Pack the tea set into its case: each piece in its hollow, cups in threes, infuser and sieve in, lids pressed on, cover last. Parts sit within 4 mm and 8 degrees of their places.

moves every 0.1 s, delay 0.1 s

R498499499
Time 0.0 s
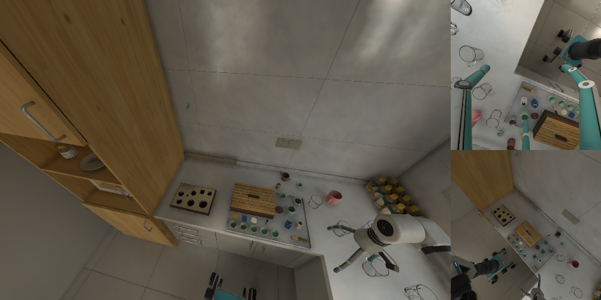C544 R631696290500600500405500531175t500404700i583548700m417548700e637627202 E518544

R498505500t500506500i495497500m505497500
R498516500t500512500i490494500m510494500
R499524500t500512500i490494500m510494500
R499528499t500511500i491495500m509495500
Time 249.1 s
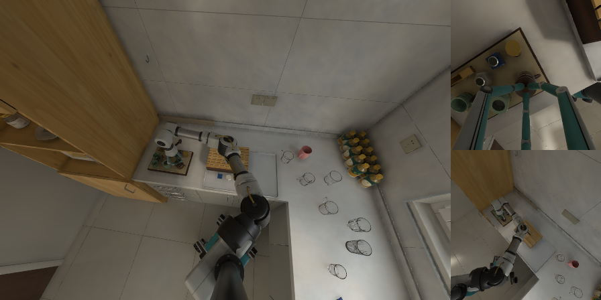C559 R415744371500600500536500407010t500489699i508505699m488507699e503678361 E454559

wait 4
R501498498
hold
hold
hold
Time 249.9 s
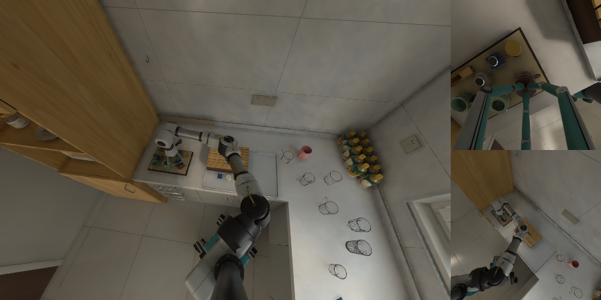C559 R415744370500600500536500407010t500489699i508505699m488507699e504678361 E454559

R501500499500500502500
R501502499500500503500
R501503500
R501503499
R500505499
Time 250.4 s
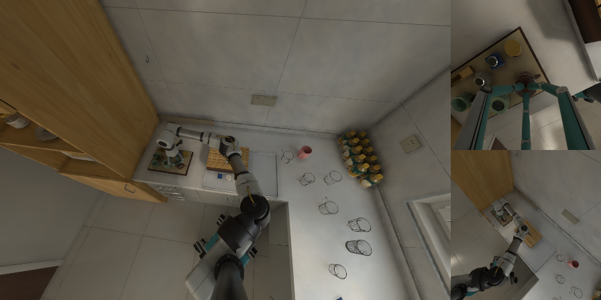C559 R415745370497600500536501407010t500489699i508505699m488507699e505679361 E454559

R500507499
R500506499
hold
hold
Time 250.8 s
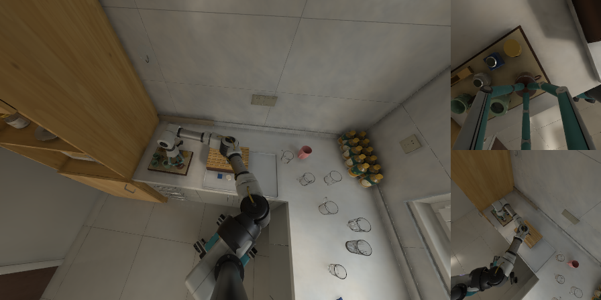C559 R415748371497600500536501407010t500489699i508505699m488507699e506680361 E454559

hold
hold
Rt500504499i495499499m507496498
Rt500501500i500500501m500500501
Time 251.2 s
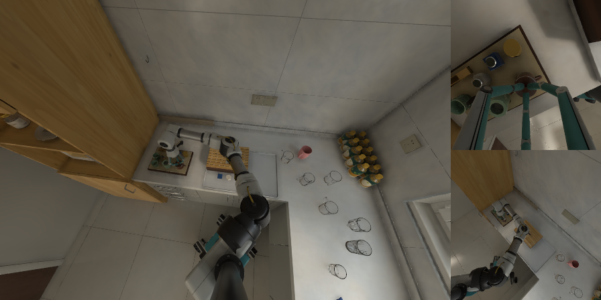C559 R415748371497600500536501407011t500489699i509505700m488508700e506680361 E454559

Rt500499500i501500500m499500500
Rt500498500i501501500m499501500
Rt500498499i502501499m499501499
Rt500497500i502502500m498501500
Rt500492500i508505500m493504500
Rt500489501i511506500m491505500
Rt500491500m494503500
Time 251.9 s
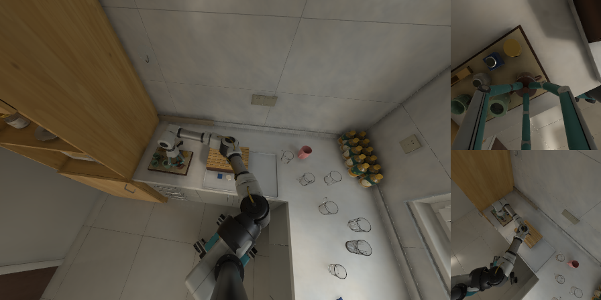C559 R415748371497600500536501407025t500481699i515509700m482511700e506680361 E454559

hold
hold
hold
R502493498
R506482498
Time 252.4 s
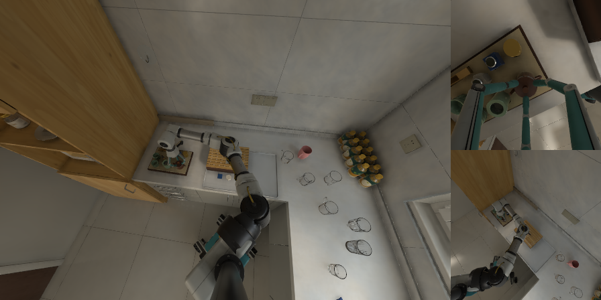C559 R415748371497600500536501407038t500475699i522512699m478513700e506680361 E454559

R520476498
R539478498
R557485498
R568491498499500500500
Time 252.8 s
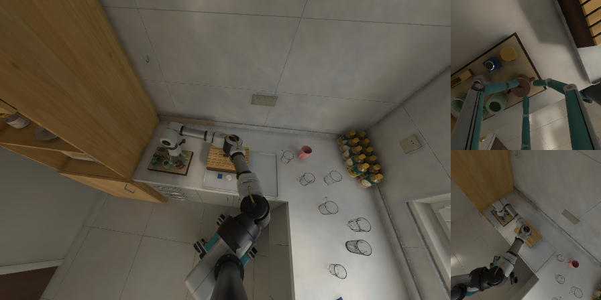C559 R425741371497600501536502407038t500475699i522512699m478513700e516678364 E454559

R572494497
R573496497
R572496497
R571496496
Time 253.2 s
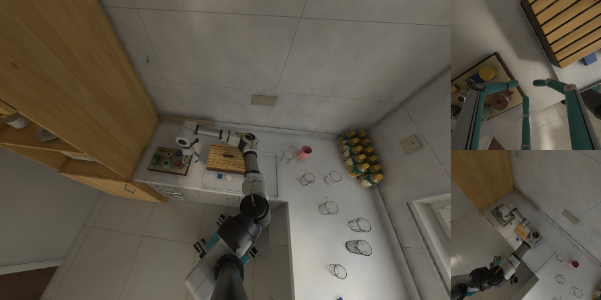C559 R447740370496600500535501407038t500475699i522512699m478513700e538677365 E454559

R564496496
R554496497
R538497497
R522498498
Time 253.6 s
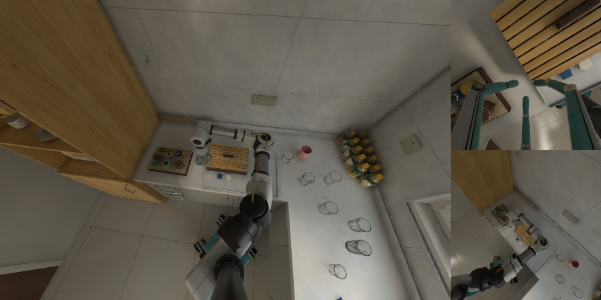C559 R464739370496600500535501407038t500475699i522512699m478513700e555673362 E454559

hold
hold
hold
hold
B501503500
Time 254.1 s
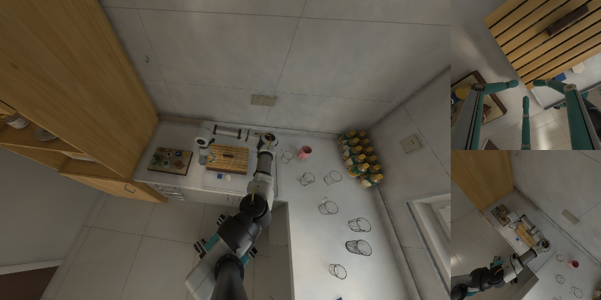C559 R467739369497600499536501407038t500475699i522512699m478513700e557673361 E454559

B504515500
B508530500
B512544500
B514553500
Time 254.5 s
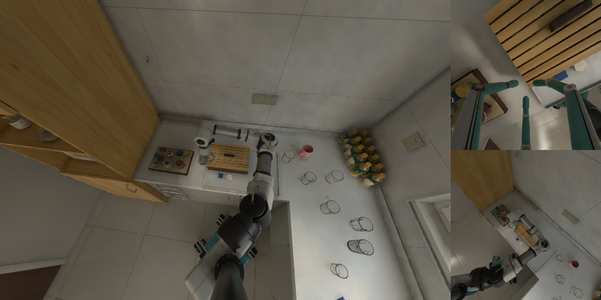C560 R464740367496600499535500406038t500475699i522512699m478513700e550673357 E454559

B514554500
B513548500
B511537500
B507522500
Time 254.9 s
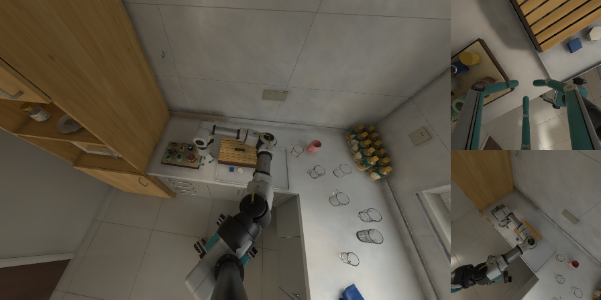C559 R468739370498600500536501407038t500475699i522512699m478513700e559673364 E454559

hold
hold
hold
hold
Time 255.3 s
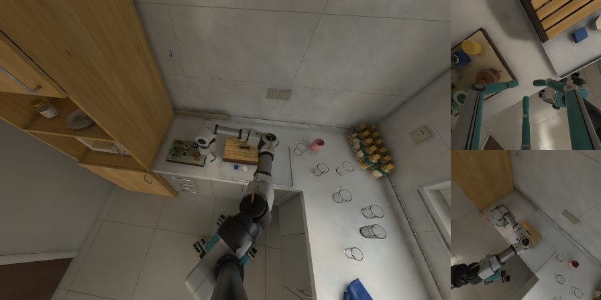C559 R469739371497600500535501407038t500475699i522512699m478513700e560672363 E454559

hold
hold
hold
hold
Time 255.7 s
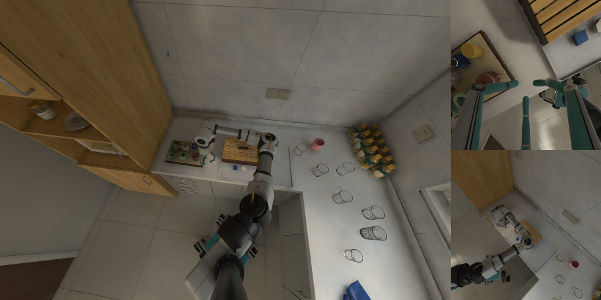C560 R467739369497600499536501407038t500475699i522512699m478513700e557673361 E454559

hold
hold
R514499498501498500500t500498500i502501500m498501500
R529500497501495499500t500493500i506504500m494503500
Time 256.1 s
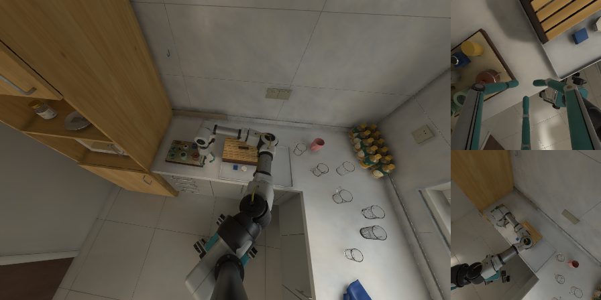C559 R467739369497600499536501407038t500475699i522513699m478513700e558672361 E454559

R548500496502490498500t500492500i507504500m493504500
R561500495503485497500
R569501495503481497500
R573502494503480497500
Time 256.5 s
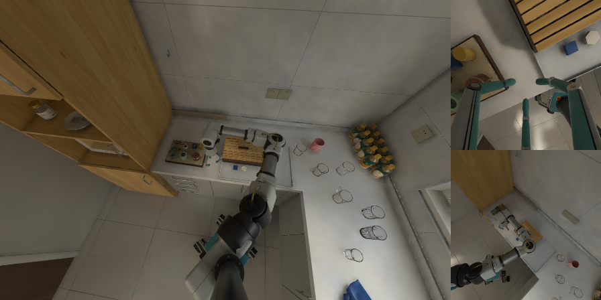C559 R482740369499600502546502411054t500466699i529517700m471517700e573667356 E454559

R574504494504479497500
R573509494504479497500
R569519494504479497500
R561528494504481497500
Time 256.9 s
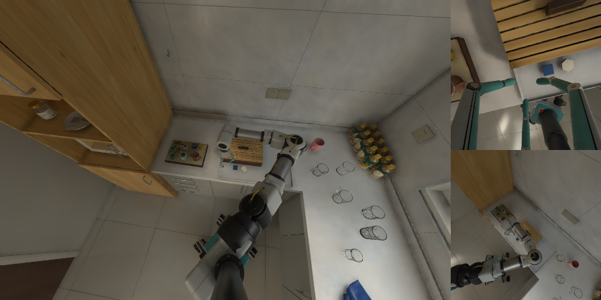C559 R505742368501600506565504424055t500466699i529517700m471517700e592655344 E454559

R544533495504485498500
R527532496503489498500
R513523498
R505513498
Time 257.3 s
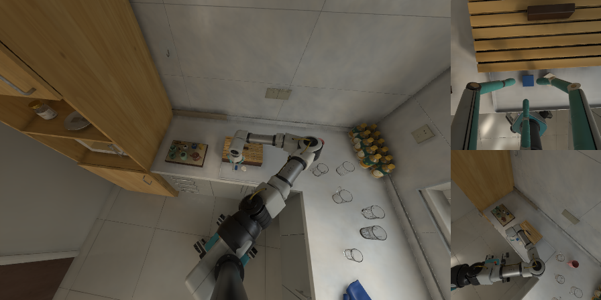C559 R518752367502599510577505436055t500466699i529517700m471517700e597649339 E454559

R502505499500499500500
hold
hold
hold
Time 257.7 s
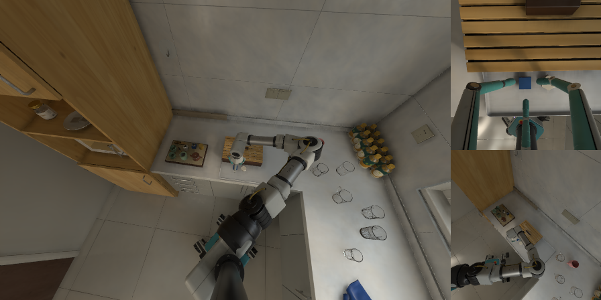C559 R519755367502599510578505437055t500466699i529517700m471517700e597649339 E454559

hold
R500498498
R499504498t500501500i498499500m502499499
R498514498500499500500t500506499i492495498m509495498
R498523498500498500500t500502500i498499500m502499500
R498525498t500505499i494497499m505497499
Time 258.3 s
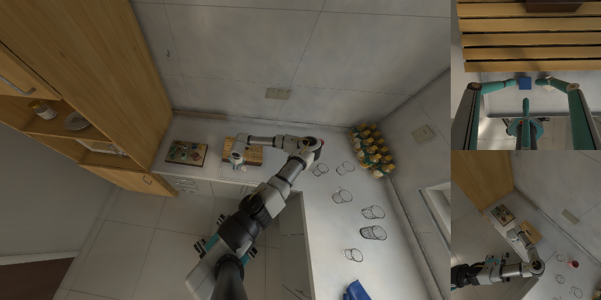C559 R519758367502599510578505438044t500470699i524514698m476514699e596651340 E454559

R499519498t500499501i503502501m497502501
R500511498
R500504498i503502501
hold
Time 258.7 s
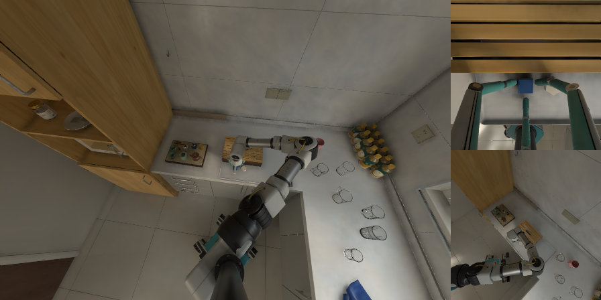C559 R519764367502599510579505438049t500469700i527515700m474515700e595652341 E454559

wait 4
R498499498
hold
hold
hold
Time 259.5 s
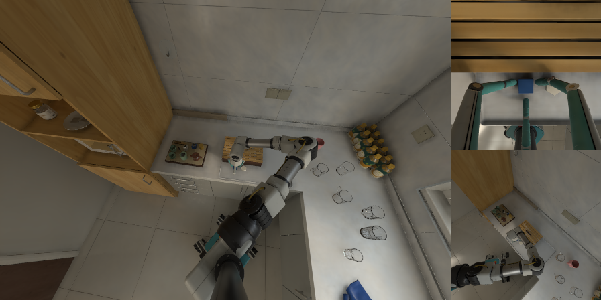C559 R518764367502599510579505438049t500469700i527516700m474516700e595653341 E454559

hold
Rt500503500i497498500m503498500
Rt500509500i493496500m507495500
Rt500513500i489494500m511494500
Rt500503499i496498499m504498499
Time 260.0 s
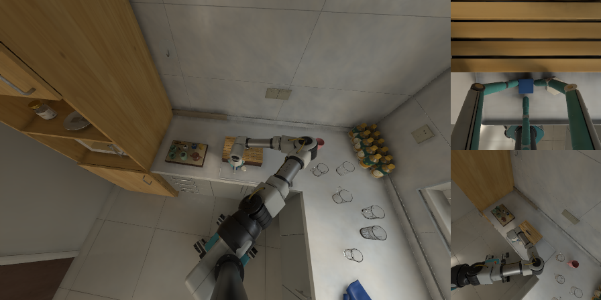C559 R518764367502599510579505438035t500476700i522514700m480511700e595653341 E454559

Rt500508496i488491495m509495496
Rt500514494i480485491m516491493
R500497499t500519494i478483491m519489492
R500489498i480483492m516491494
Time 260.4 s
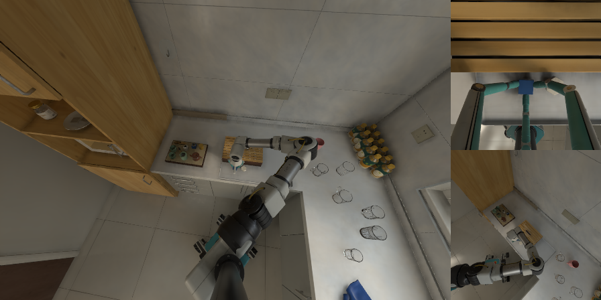C559 R518764367502599510579505438029t500477698i519514699m486508697e595653341 E454559

R499478499t500512497i487486495m507496498
R496462500i489484495m502499500
R491449503t500512497i490482495m496502502
R480443509i491481495m498501501
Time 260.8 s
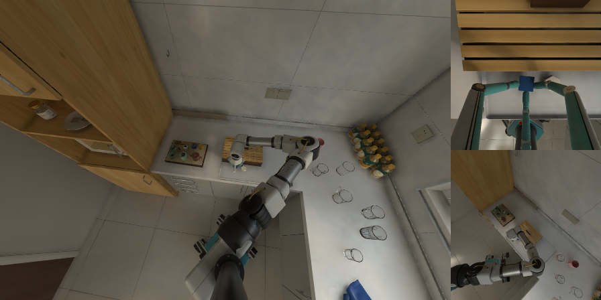C559 R517754367502599510579505438024t500478698i517514699m491506696e596650339 E454559

R467445516t500513496i490482494m505497497
R452457523t500514496i488481494m508495497
R443471529t500515496i487480493m508495497
R436485532500501499500t500516495i484478491m505497498e445538540
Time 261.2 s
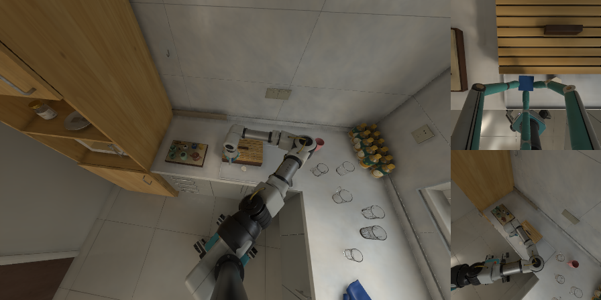C559 R505740374502599510579505438021t500477698i518514699m495503694e589657346 E454559

R434494533t500518494i483476490
R433499534
R433502534t500517495i484476491m503499499
R433503534
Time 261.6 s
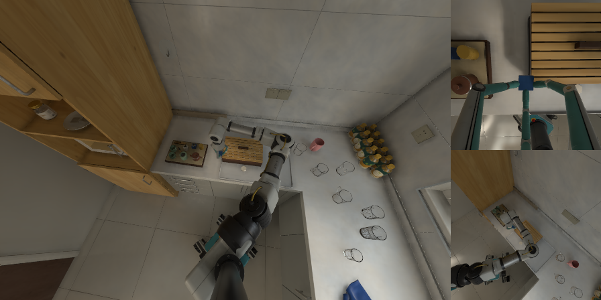C559 R485739385503600509578504438021t500477698i519513699m496503694e569668358 E454559

R433503534
R433503533
R433503533501501501500i484475491m501499500
R433503534
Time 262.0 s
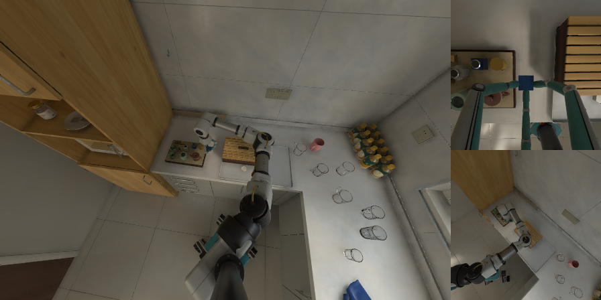C559 R464741396503600509578503437021t500477698i519513699m496503694e547674364 E454559

R434503534
R437505532
R443506528
R457510521
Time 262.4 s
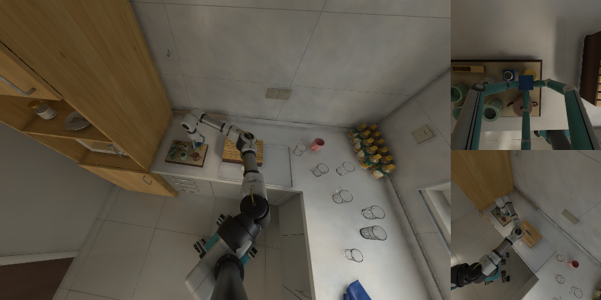C560 R444743407503600509577503437022t500477698i520512699m495503694e524675365 E454559

R473513514
R487511507
hold
hold
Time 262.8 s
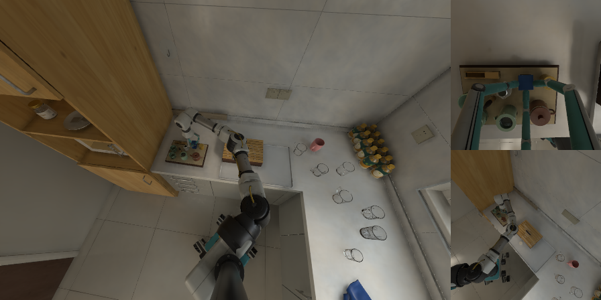C559 R437746411503600509577504437023t500477698i521512699m495503695e516676364 E454559

R499500499501500500500
hold
Ri481477490m501499499
R500498497502500500500
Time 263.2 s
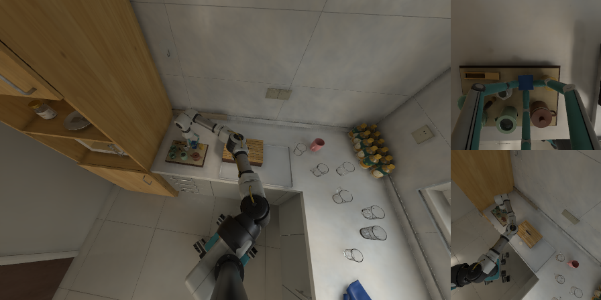C559 R437747411503599510578504437023t500477698i521512699m495504695e516676364 E454559

R499501493507502498500
R498503488512504497500
R497504489512504497500
R498504492
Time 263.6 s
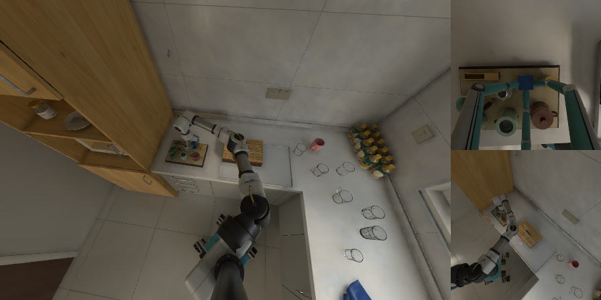C559 R436748409505598519576509435023t500477698i521512699m494504694e517677364 E454559

R499506496
R500509498
R500510498
R501509498t501517495m500499500
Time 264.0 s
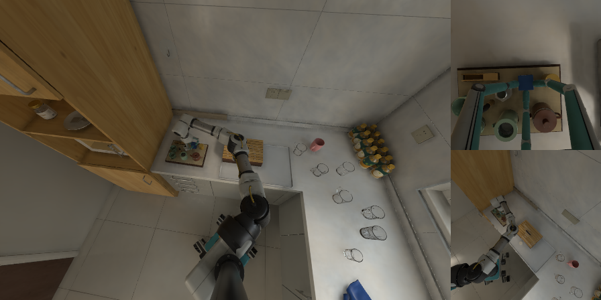C559 R436751409506597522575510435023t500477698i521512699m494504694e517678364 E454559

R500508498
R500507498
hold
hold
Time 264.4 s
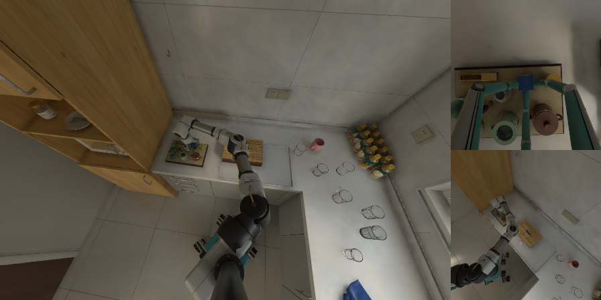C559 R436752409506597522575510435024t500477698i521512699m494504695e516679364 E454559

R500501499
R500498499
R500495499
R500493498
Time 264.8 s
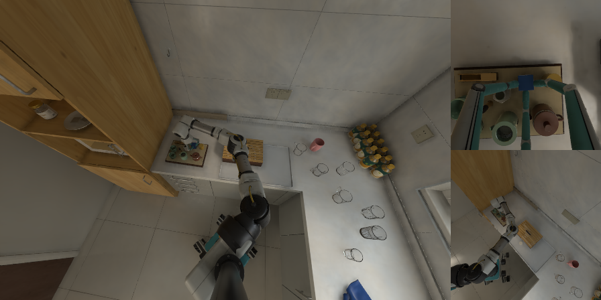C559 R436752409506597522575510435024t500477698i521512699m494504695e516678364 E454559

R500491498
R500490498
hold
hold
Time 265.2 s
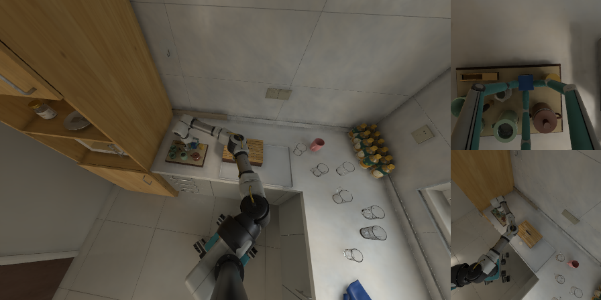C559 R436750409506597522575510435024t500477698i521512699m493504695e517678364 E454559

Rt501517495i480478490
hold
hold
R500502499
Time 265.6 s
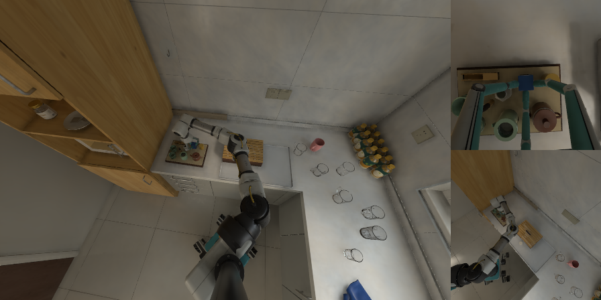C559 R436750409506597522575510435024t500477698i520512699m493504695e517677364 E454559

R500505499
R500506499
hold
hold
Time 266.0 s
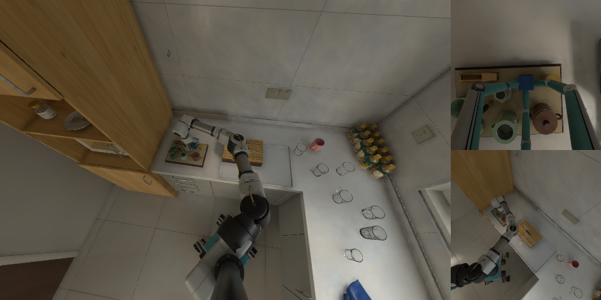C559 R436751409506597522575510435024t500477698i521512699m493504695e517678364 E454559

R500499498
hold
hold
hold
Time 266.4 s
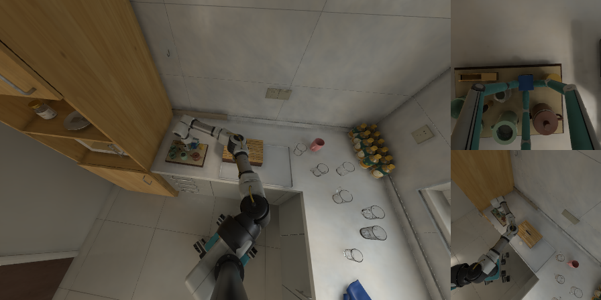C559 R436752409506597522575510435024t500477698i520512699m493504695e517678364 E454559

Rt501508498i490488496
Rt500501500i500500501m501500500
Rt500499500i501500500m499501500
Rt500499500i501500500m498501500
Rt500498500i501500499m497501500
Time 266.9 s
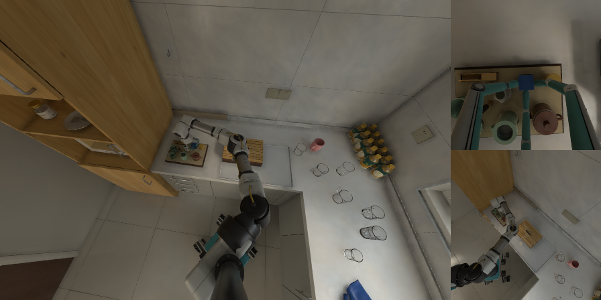C559 R436752409506597522575510435027t500475699i522514700m493505695e517678364 E454559

Rt500498499i502500499m497501500
Rt500490500i508504499m486508502
Rt500490501i508504501m482510504
Rt500494501i505503500m484509503
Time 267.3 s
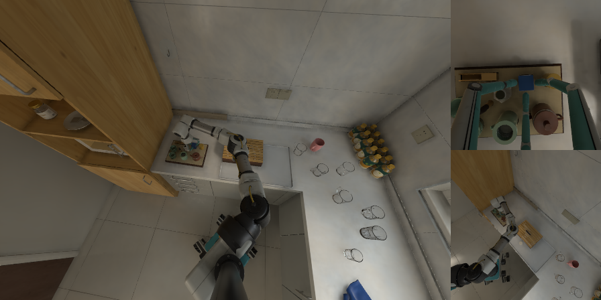C559 R436752409506597522575510435048t500466699i529517699m480512697e517678364 E454559

Ri501500501m491505502
R501492498
R501479498
R508467493m499501501
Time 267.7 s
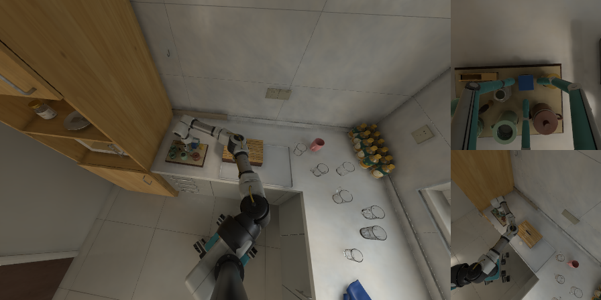C559 R436750409506597522575510435056t500465699i530517700m471517699e517678364 E454559

R520460485
R534464476
R547475468
R554490462
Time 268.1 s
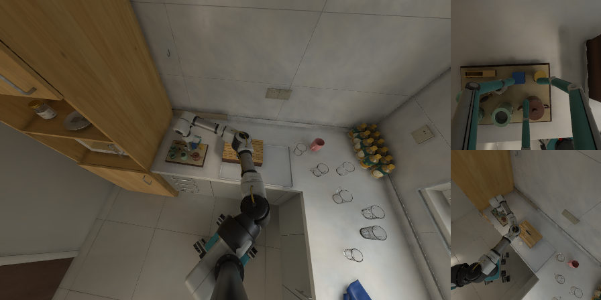C559 R445739403506597523575511435057t500465699i530517700m470517700e528674366 E454559

R557501460
R558507459
R557510460
R551509464
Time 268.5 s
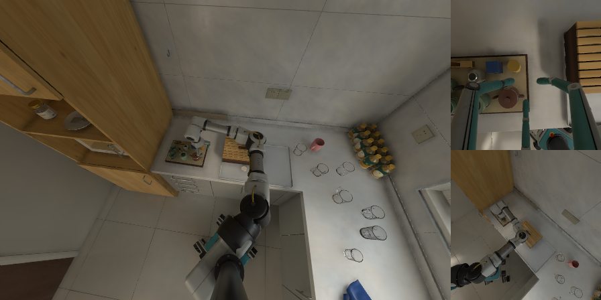C559 R462741391505597523575511435057t500465699i530517700m470517700e547674364 E454559

R542508469
R529505478
R516503486
R507500493
